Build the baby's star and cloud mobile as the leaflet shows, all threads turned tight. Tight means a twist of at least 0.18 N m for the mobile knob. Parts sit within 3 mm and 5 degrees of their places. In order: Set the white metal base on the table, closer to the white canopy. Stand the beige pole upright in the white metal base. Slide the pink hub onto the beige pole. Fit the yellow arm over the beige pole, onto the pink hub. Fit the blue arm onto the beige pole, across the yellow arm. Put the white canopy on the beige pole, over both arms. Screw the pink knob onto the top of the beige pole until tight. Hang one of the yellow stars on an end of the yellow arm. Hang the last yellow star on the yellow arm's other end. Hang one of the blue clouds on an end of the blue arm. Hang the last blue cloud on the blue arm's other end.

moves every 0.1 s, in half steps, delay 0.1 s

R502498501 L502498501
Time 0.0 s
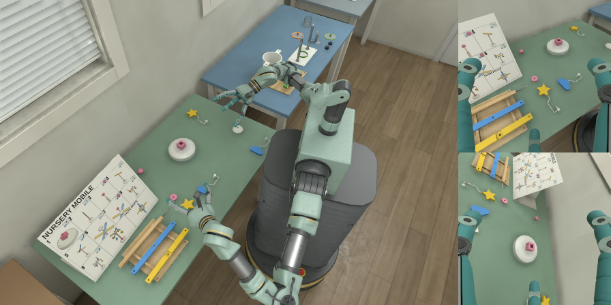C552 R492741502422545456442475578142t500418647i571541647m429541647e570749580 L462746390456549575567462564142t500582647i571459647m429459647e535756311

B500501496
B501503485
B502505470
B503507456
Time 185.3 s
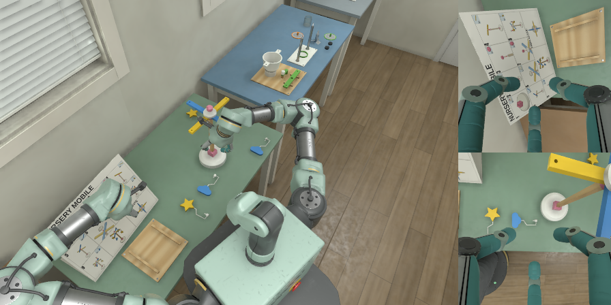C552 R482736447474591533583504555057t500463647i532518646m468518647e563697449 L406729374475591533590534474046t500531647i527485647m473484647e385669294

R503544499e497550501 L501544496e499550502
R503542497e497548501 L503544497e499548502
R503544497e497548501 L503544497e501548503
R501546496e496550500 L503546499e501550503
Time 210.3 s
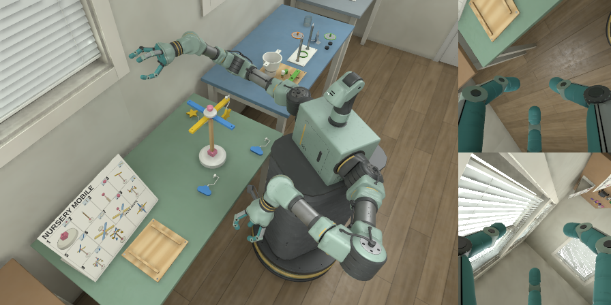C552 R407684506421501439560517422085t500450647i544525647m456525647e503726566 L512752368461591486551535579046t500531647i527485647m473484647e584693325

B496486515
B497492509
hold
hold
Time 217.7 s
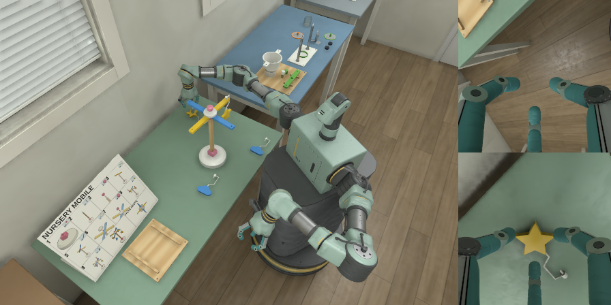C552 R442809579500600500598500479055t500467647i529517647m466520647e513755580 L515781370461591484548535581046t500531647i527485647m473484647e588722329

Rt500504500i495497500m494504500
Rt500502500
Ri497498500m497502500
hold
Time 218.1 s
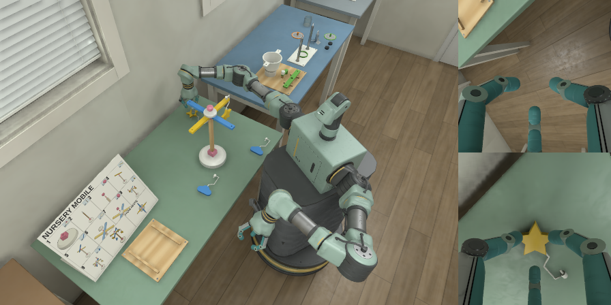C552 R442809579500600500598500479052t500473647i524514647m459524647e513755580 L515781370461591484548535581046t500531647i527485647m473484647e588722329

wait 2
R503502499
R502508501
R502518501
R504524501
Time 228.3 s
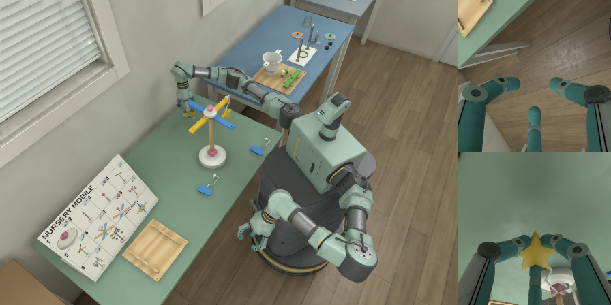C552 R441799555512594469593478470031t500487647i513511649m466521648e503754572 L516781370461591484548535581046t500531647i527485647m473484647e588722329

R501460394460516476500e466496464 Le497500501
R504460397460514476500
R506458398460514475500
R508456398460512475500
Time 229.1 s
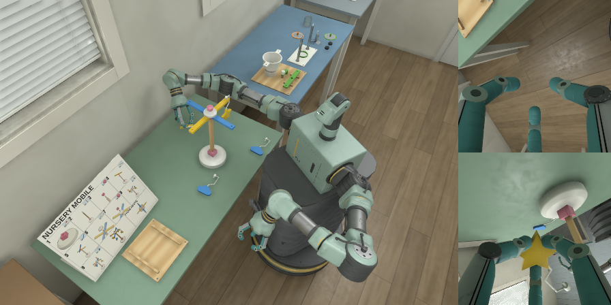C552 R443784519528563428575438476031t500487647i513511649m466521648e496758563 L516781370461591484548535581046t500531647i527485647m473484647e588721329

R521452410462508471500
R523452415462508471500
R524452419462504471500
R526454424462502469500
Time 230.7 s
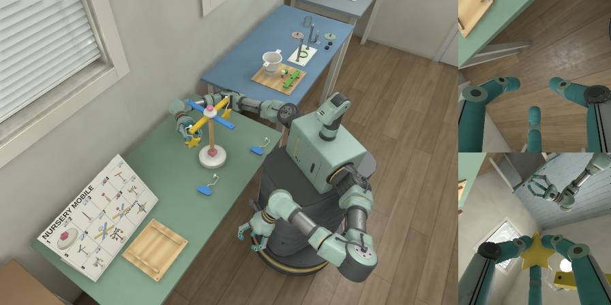C552 R458763475541498409537409518031t500487647i513511649m466521648e496777559 L516781370461591484548535581046t500531647i527485647m473484647e588721329

hold
R503498499497500501500
R503498499496498500500
R502498501491494501500
R504500501489492500500
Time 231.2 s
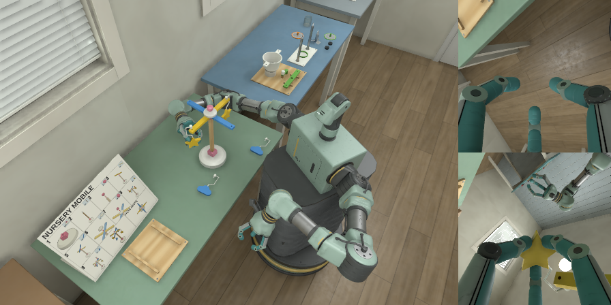C552 R458763475542496409537409521031t500487647i513511649m466521648e496778559 L516781370461591484548535581046t500531647i527485647m473484647e588721329

R504504501491494501500
R504506501493496502500
R504506500
R503504499
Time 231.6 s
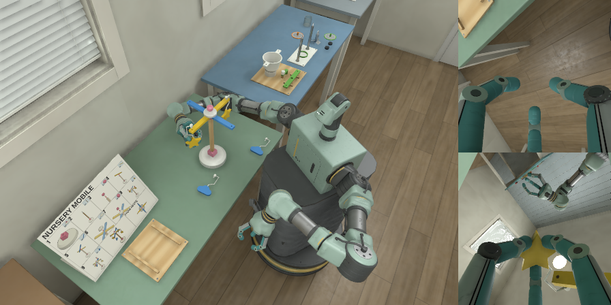C552 R458765475545492411537411526031t500487647i513511649m466521648e495779557 L516781370461591484548535581046t500531647i527485647m473484647e588721329

hold
hold
hold
R504498500500498500500
R504500500
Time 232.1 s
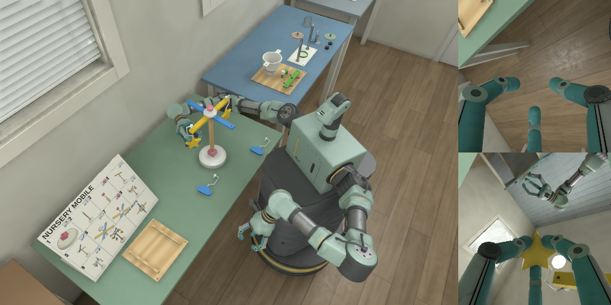C552 R458765475545492411537411527031t500487647i513511649m466521648e495780557 L516781370461591484548535581046t500531647i527485647m473484647e588721329

R503504499
R502508501
R502512501
R502514501
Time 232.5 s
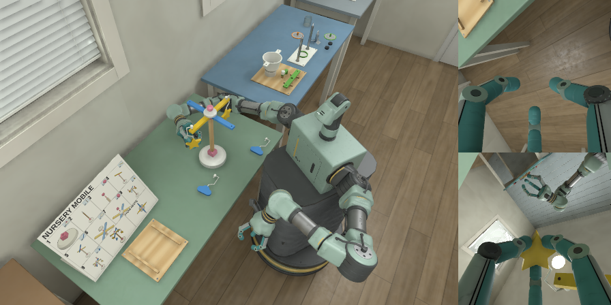C552 R458767476545492411536411527031t500487647i513511649m466521648e495780556 L516781370461591484548535581046t500531647i527485647m473484647e588721329

R503512499
R503510499
R503506497502500501500
R501502496
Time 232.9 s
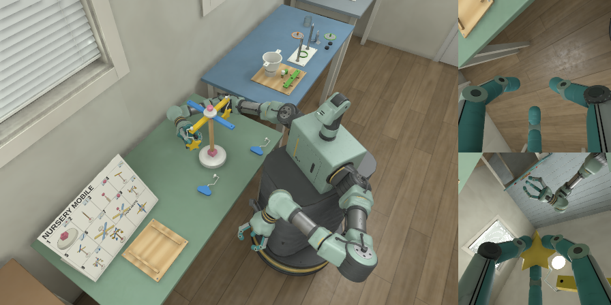C552 R458769475545492411536411527031t500487647i513511649m466521648e495781556 L516781370461591484548535581046t500531647i527485647m473484647e588721329

hold
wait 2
R504496501
hold
hold
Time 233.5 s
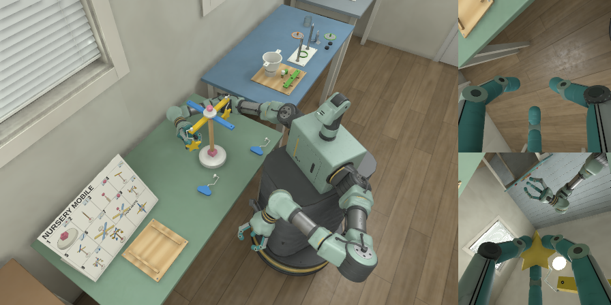C552 R457770475545493411537411526031t500488647i513511649m466521648e495781556 L516781370461591484548535581046t500531647i527485647m473484647e588721329

hold
Rt500501500i495496498m506496499
R502498501501500498500t500501500i498499499m502499500
Rt500499500i501500500m499500500
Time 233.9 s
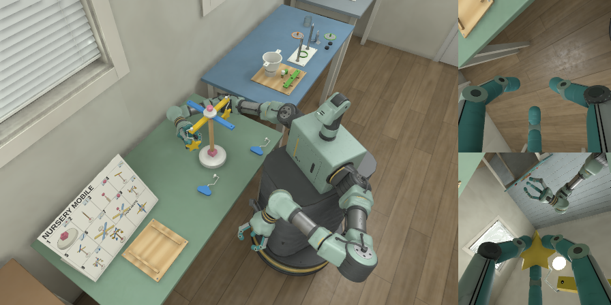C552 R457770475545493411536411526032t500486647i514511649m466521648e495781556 L516781370461591484548535581046t500531647i527485647m473484647e588721329

Rt500499499i502501500m498501500
Rt500497499i503502499m497502499
Rt500496500i504502500m497502500
Rt500483500i515507498m491505499
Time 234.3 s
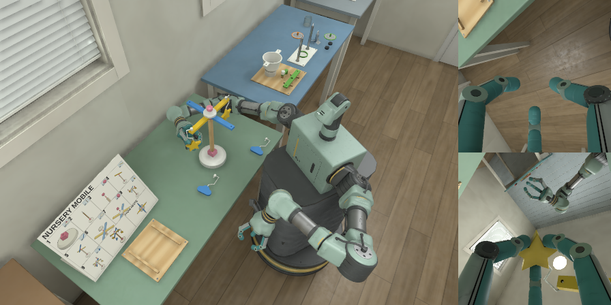C552 R457770476545492411536410526038t500483647i516513649m463523648e495781556 L516781370461591484548535581046t500531647i527485647m473484647e588721329

Rt500476500i520509498m485507499
Rt500472500i523511498m480510499
Rt500480500i517508499
Rm494503499
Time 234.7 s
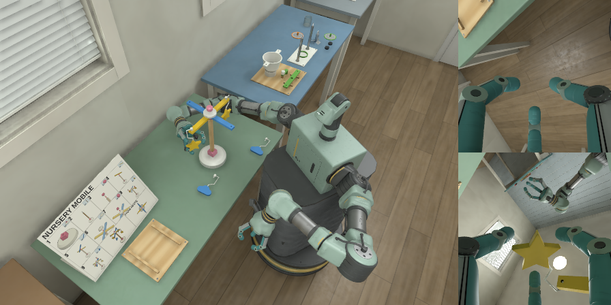C552 R457770476545492411536410526088t500454647i539523647m444532647e495781556 L516781370461591484548535581046t500531647i527485647m473484647e588721329

Rm501499500
Rm505497500
Rm505497500
Rm506497500
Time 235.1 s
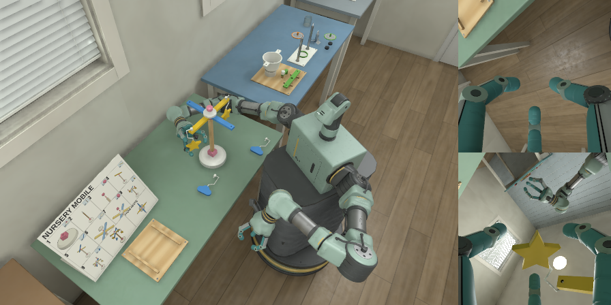C552 R457770476545492411536410526091t500450647i543525647m447531647e495781556 L516781370461591484548535581046t500531647i527485647m473484647e588721329

Rm506497500
Rm506496500
Rm506496500
Rm505497500
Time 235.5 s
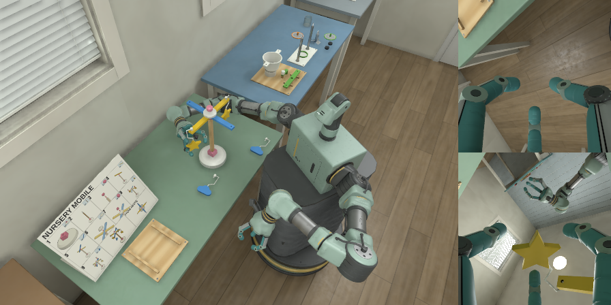C552 R457770476545492411536410526085t500450647i543525647m455526647e495781556 L516781370461591484548535581046t500531647i527485647m473484647e588721329

R499498508
R493498519
R483500539
R475500557
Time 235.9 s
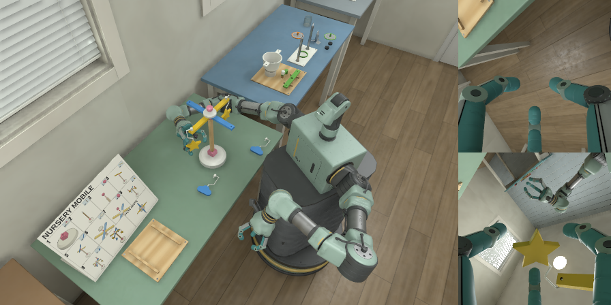C552 R456770479545492411536410526084t500450647i543525647m457525647e495780556 L516781370461591484548535581046t500531647i527485647m473484647e588721329

R468496575503500503500
R467488588507502505500
R471478594518504509500
R477470592527508512500
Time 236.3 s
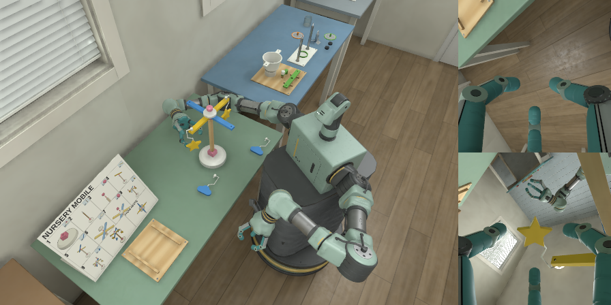C552 R450769493545497411538410522084t500450647i543525647m457525647e493775556 L515781370461591484548535581046t500531647i527485647m473484647e588721329

R484466582536510518500
R488464572539512521500
R491466563541512522500
R494466557541512522500
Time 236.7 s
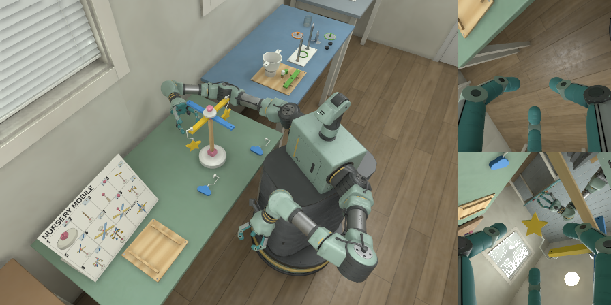C552 R446765507538522410549413499084t500450647i543525647m457525647e494763560 L516781370461591484548535581046t500531647i527485647m473484647e588721329

R497466554541512522500
R498464551541512522500
R498462551541512522500
R499460549541510522500
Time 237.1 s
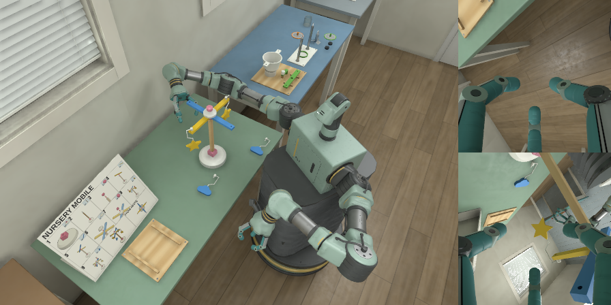C552 R445760516527548416559423475084t500450647i543525647m457525647e496753564 L516781370461591484548535581046t500531647i527485647m473484647e588721329

R501458549541510522500
R503454550543508522500
R508440552541506522500
R513426550539502521500
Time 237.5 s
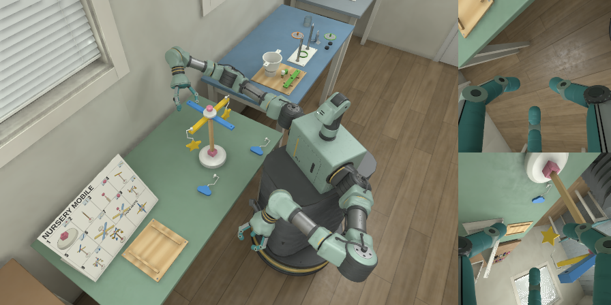C552 R444751527514572432567443453084t500450647i543525647m457525647e498743566 L516781370461591484548535581046t500531647i527485647m473484647e588722329

R526406533536500518500
R540394506532498516500
R554396469526496512500e527418495
R564408436516496508500e523434496
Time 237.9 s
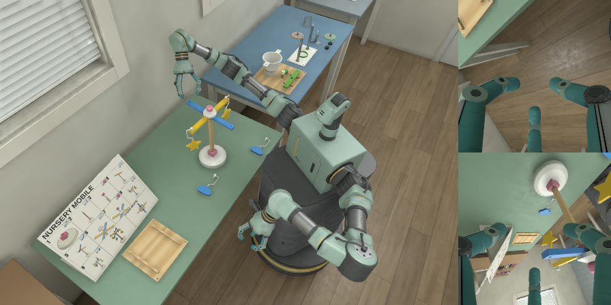C552 R449737529508583445572457445084t500450647i543525647m457525647e502728565 L516781370461591484548535581046t500531647i527485647m473484647e588721329

R567422412504494500500e511454489
R566434399493492491500e500468483
R564440392483488483500e488478474
R563444389476486478500e476488468
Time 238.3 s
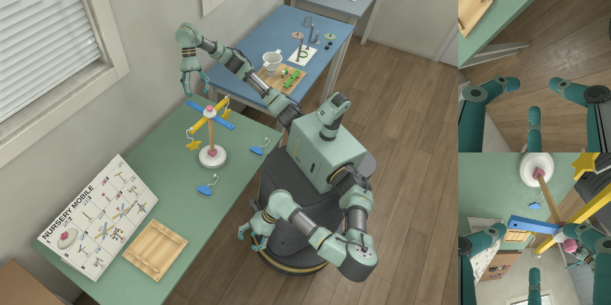C552 R460725513513582445573454449084t500450647i543525647m457525647e504721563 L516780370461591484548535581046t500531647i527485647m473484647e588721329

R563444389475486476500
R562440391477486475500
R562432402482488478500
R562426414487490484500
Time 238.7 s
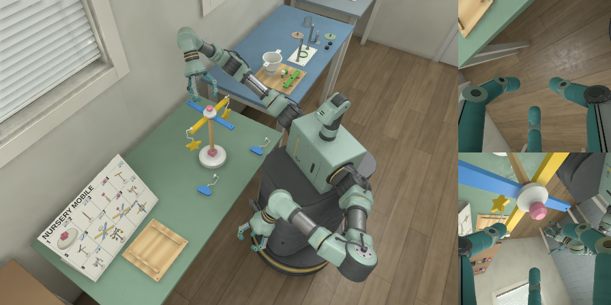C552 R471715494529572437569438461084t500450647i543525647m457525647e499720557 L515781370461591484548535581046t500531647i527485647m473484647e588722329

R553432439491494490500
R540444462
R522466482
R511482493
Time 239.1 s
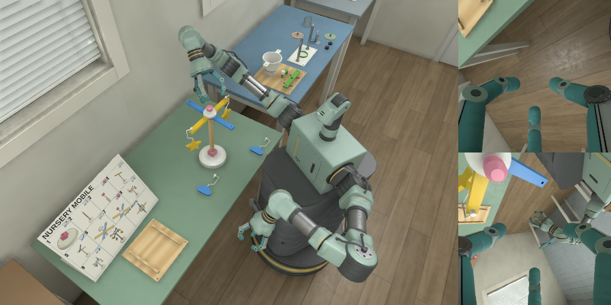C552 R479705485533568435567434465084t500450647i543525647m457525647e497717551 L516781370461591484548535581046t500531647i527485647m473484647e588722329

hold
hold
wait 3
R504500500
hold
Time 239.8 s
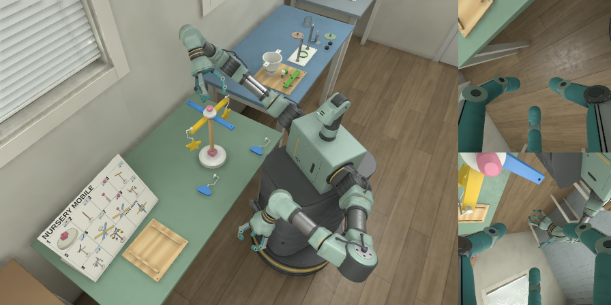C552 R479704485533568435567434466084t500450647i543525647m457525647e497716551 L516781370461591484548535581046t500531647i527485647m473484647e588722329

hold
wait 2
R502490501e499488497 L502490501e496494499
R502476501e499474497 L502476501e496480499
R503458499e499458497 L502458501e498462499
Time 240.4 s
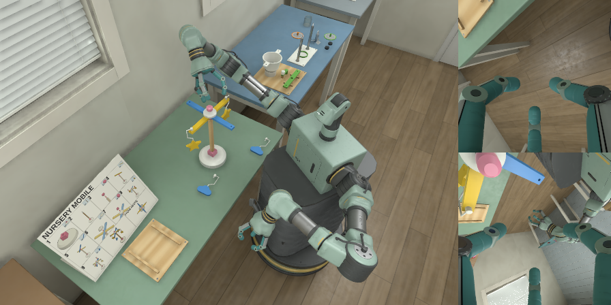C552 R479703485534568435567434466084t500450647i543525647m457525647e497715551 L516779370461591484548534581046t500531647i527485647m473484647e588720329

R504442500e498444493 L503444499e497450501
R504434500e500436489 L503434499e499444502
R504438500e499440491 L503438499e499446502
R503444499e498446493 L503444499e497450501
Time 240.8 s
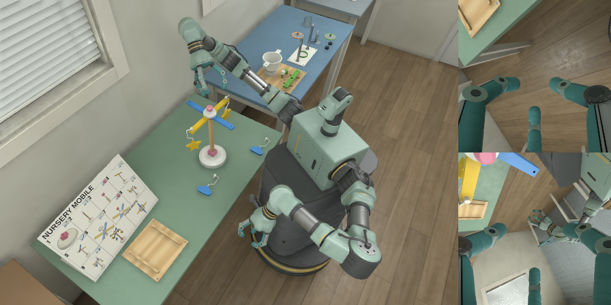C552 R479694485533568435567434466084t500450647i543525647m457525647e498705551 L515770370461591484548535581046t500531647i527485647m473484647e588711330

R503450499e497450497 L504450501e496452499
R503448499e497450497 L502448501e496452499
R504448500e497450497 L504448501e496452499
R504448500e497450497 L503448499e498452499
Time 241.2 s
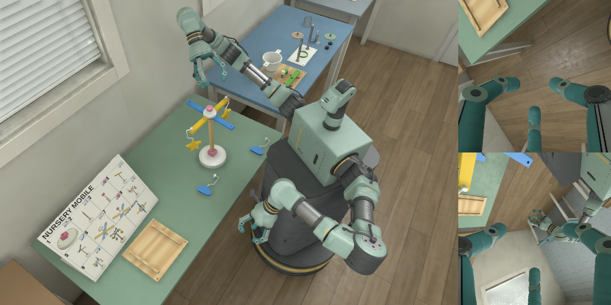C552 R479685485533568435567434466084t500450647i543525647m457525647e498696551 L515761370461591484548535581046t500531647i527485647m473484647e588702329

R504448500e498450495 L503448499e498452499
R503454499e497454497 L503454499e496456499
R503466499e495466502 L503466499e494464498
hold
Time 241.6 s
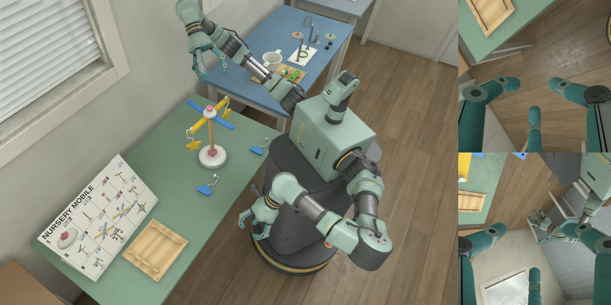C552 R479676485533568435567434466084t500450647i543525647m457525647e498688551 L516752370461591484548535581046t500531647i527485647m473484647e588694329

hold
L502500501
hold
hold
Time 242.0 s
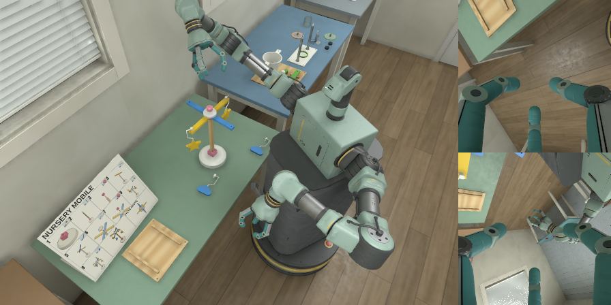C552 R479676485534568435567434466084t500450647i543525647m457525647e497688552 L515752370461591484548534581046t500531647i527485647m473484647e588693329

R504496500
R504500501502500501500t500506500i494496500m506497500
R504510501506500502500t500512500i490494500m510494500
R503528503512500507500t500512500i490494500m510494500
R501558503521500512500t500513500i490494500m510494500
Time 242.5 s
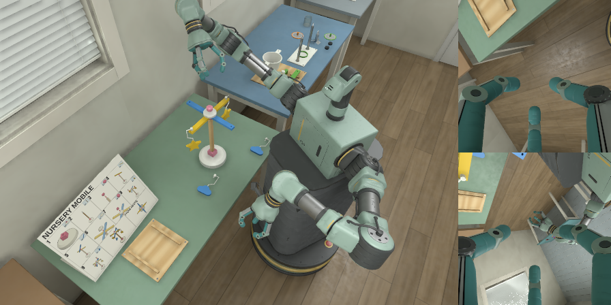C552 R479678485533570437568436464065t500460647i535521647m464521647e497688552 L515752370461591484548535581046t500531647i527485647m473484647e588693329

R499584502528502517500t500513500i489494500m511494500
R493604497534502519500t500513500i489494500m511494500
R488610493537502520500t500506500i490494500m510494500
R480610486537500520500t500505500i495497500m505497500
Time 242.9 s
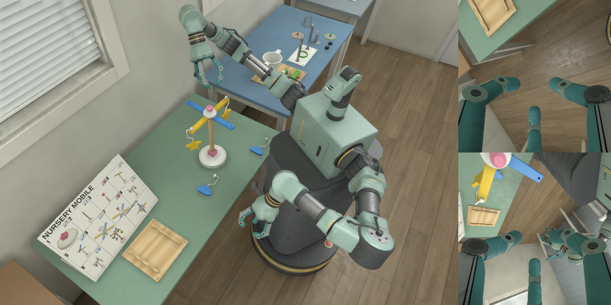C552 R476698485523585453574454451035t500475647i522513647m478513647e497692555 L515752370461591484548535581046t500531647i527485647m473484647e588693329

R472604479537500520500t500503499i498498499m502499499
R466594472538500518500t500508498i493496497m507496497
R457584467540500519500t500501500i499499500m501499500
R453572461540500519500m500500501
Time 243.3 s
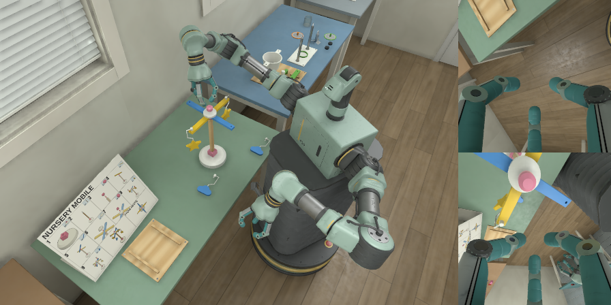C552 R470713482514595471578472444025t500480646i518510645m482511645e494693551 L515752370461591484548535581046t500531647i527485647m473484647e588693329

R448564455538500518500
R447558453538500518500
R450554456532500516500t500499500
R463544467526500512500
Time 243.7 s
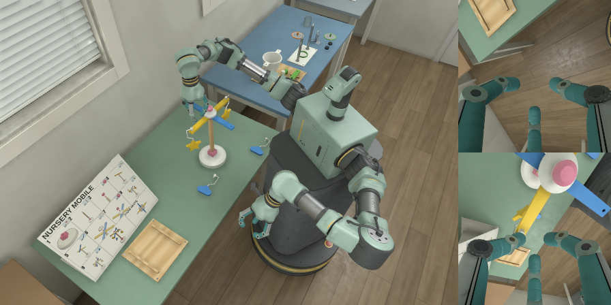C552 R461725475504600494580493440030t500477647i520511647m480512647e489690538 L515752370461591484548535581046t500531647i527485647m473484647e588693329

R477532481514500507500
R492518493507500505500
hold
hold
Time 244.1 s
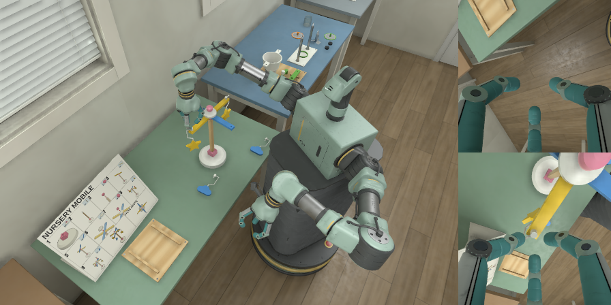C552 R457729472500600500580500440030t500477647i520511647m480512647e487690533 L516752370461591484548535581046t500531647i527485647m473484647e588693329

hold
R503496499
R503498499t500502499i498499499m502499499
R502502501t500507497i491495496m509495496
R502510501500498500500t500502499i497499499m503498499
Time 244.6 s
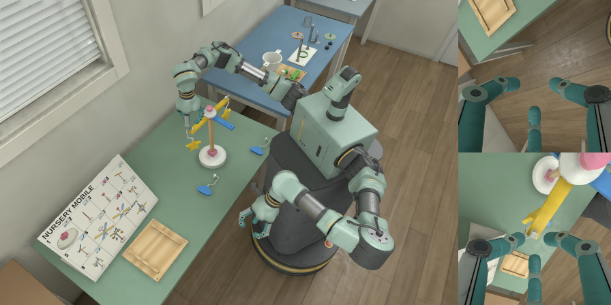C552 R457729472500600500580500440028t500478646i519511646m481511646e487690533 L516752370461591484548535581046t500531647i527485647m473484647e588693329

R501518503t500507497i492495496m509495496
R501524503t500498502i503502502m497501502
R501526503500498500500t500501500i498498499m502499499
R502524501t500497502i504503503m495503503
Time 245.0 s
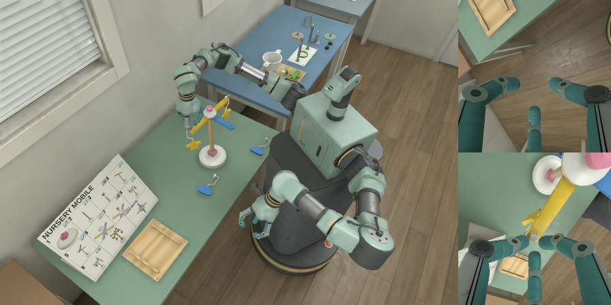C552 R457733473500600500580500440017t500482645i514508645m486508645e487693534 L516752370461591484548535581046t500531647i527485647m473484647e588693329

R502518501i503502502m497502502
R503512499i503502502
hold
R504500501
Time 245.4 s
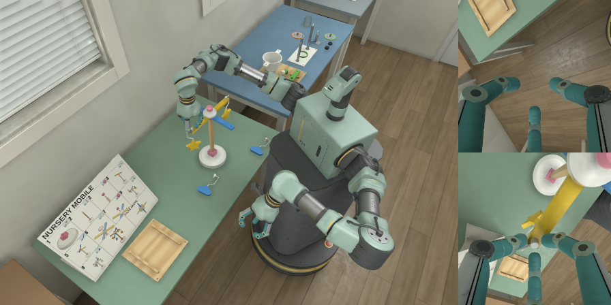C552 R457736472500600500581500441023t500480646i517510647m483510647e486695535 L516752370461591484548535581046t500531647i527485647m473484647e588693329

hold
hold
hold
hold
Rt500502500i498499500m502499500
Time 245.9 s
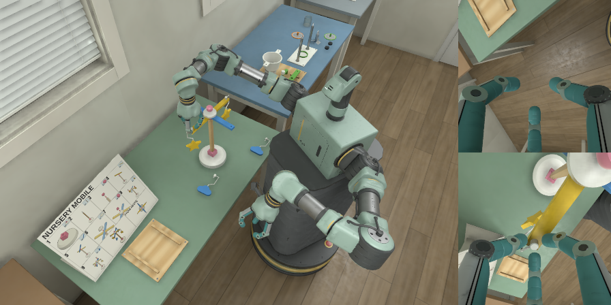C552 R457737473500600500581500441023t500481646i517510647m483510647e486695535 L516752370461591484548535581046t500531647i527485647m473484647e588693329

Rt500504500i496497500m505497500
Rt500505500i496497500
Rt500504500i495497500m505497500
Rt500504500i495497500m505497500
Rt500504500
